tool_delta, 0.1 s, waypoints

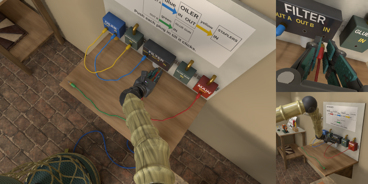R 111 880 383, 54 48 69, 79 -1 -62, 15. Camera 1851, 2 95 31, 100 -3 0

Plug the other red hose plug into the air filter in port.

R502501501500500500485
